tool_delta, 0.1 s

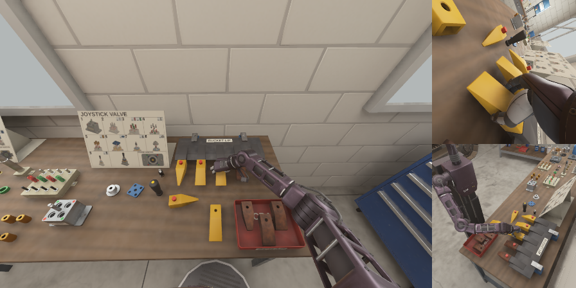R 22 602 399, 0 93 36, -100 1 -2, 38, tips 13 14 105, 20 65 105, 4 64 105, -9 36 47, -18 35 43. Base. Camera 650, 0 71 70, 100 0 0

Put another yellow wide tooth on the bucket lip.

R494500501500500500485t500523493i499488498m501489497r500500500l501499501
